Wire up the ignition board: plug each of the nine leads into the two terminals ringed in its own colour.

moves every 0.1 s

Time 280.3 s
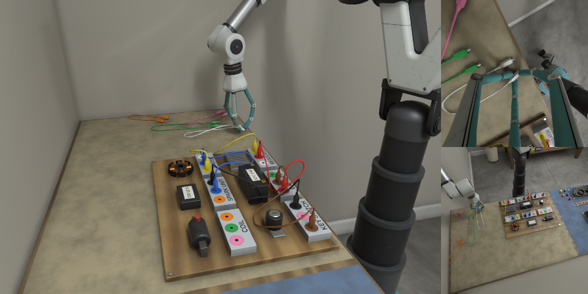C527 R516619525514599504571493430014t500489699i515509699m490507700e555487565

R498479498m501497499e512497503
R498483497m501496498
Rm502495498
Rt500502498m502495498
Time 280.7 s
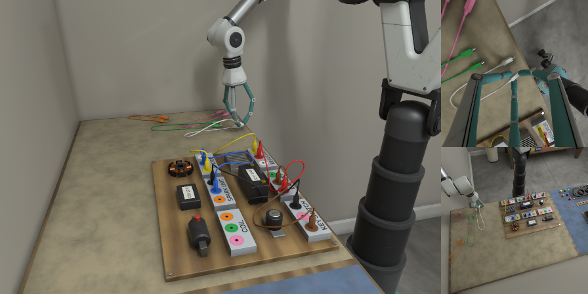C527 R515615524514599504571493430014t500488700i515508699m490505699e558486566

R500498499t500503498m503495499
hold
hold
Rt500502501i497499501m502501500
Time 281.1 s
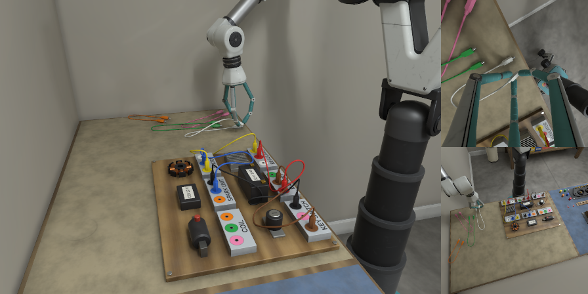C527 R515615524514599504571493430014t500488699i515508699m489505700e558486566

Rm503502500
Rt500503501m504502500
Ri497498501m504500499
Rt500503498i497498500m504497498
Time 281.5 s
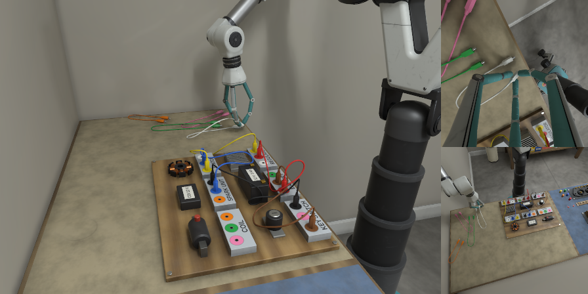C527 R515615524514599504571493430012t500489701i513508701m491508700e558486566

Rt500501499i496497500m502495498
hold
hold
hold
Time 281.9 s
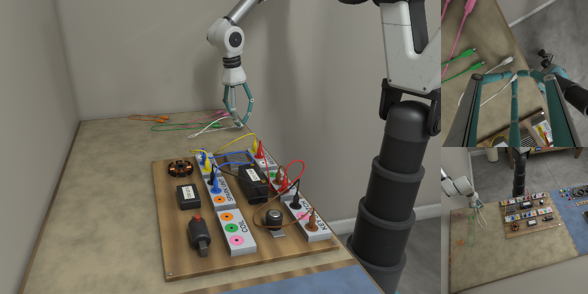C527 R515615524514599504571493430011t500488700i512506701m490506700e558486566

R499494498t500503499i496498498m501499500
R497489498t500509497i488494495m508495497
R495484497t500515494i481489492m516491493
R494483497t500515494i482489492m519489491
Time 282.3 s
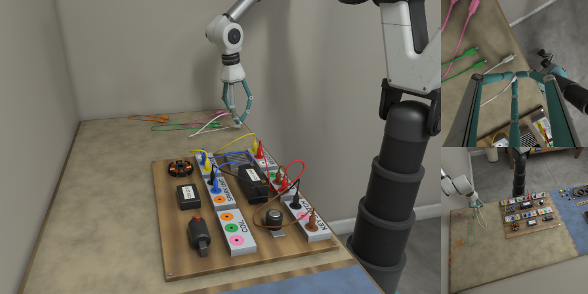C527 R513611524514599504571493430007t500491699i508505700m491506699e559485566

R495487498i484490493
Ri484490493m518488492
R500496499
Rm518487492
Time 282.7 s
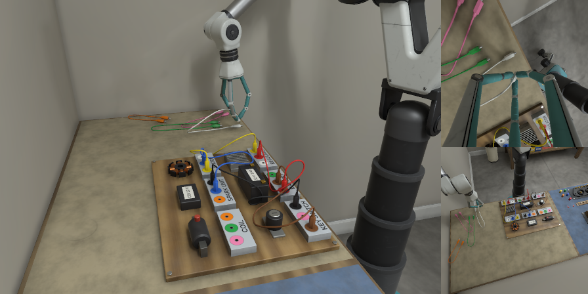C527 R512609524514599504571493430007t500491699i508505700m491506699e559485566

hold
hold
hold
hold
R500489498
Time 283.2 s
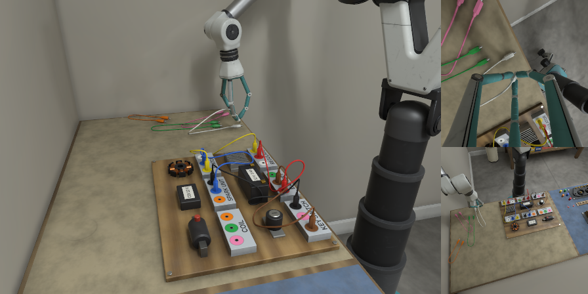C527 R512609524514599504571493430007t500491699i508505700m491506699e559484566

R498477497
R497460495500499500500e516494503
R496448494e521493504
R495438494499497501500e526491504
